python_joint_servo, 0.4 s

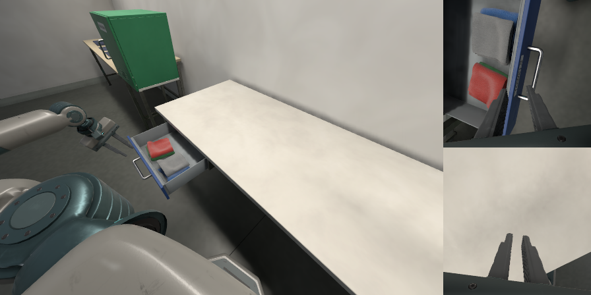R joints 128 62 -124 111 -74 85 -83, 527 -402 1002, 0 0 -100, -82 -58 0, 18. L joints 93 122 -101 116 88 -65 -93, 288 682 854, 32 -1 -95, -95 -5 -32, 35. Torso joints 644. Base. Head 32 46. Camera 121 44 1370, 59 37 -72, 53 -85 0
right.servo_j([2.235, 1.090, -2.162, 1.933, -1.294, 1.482, -1.446])
right.gripper.move(0.018)
left.servo_j([1.632, 2.121, -1.764, 2.019, 1.529, -1.135, -1.629])
left.gripper.move(0.035)
torso.move(0.644)
base.move(0.000, 0.000, 0.000)
head.move(0.559, 0.802)

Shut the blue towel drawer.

right.servo_j([2.231, 1.091, -2.163, 1.934, -1.297, 1.478, -1.445])
left.servo_j([1.672, 2.172, -1.861, 1.960, 1.602, -1.063, -2.000])
torso.move(0.646)
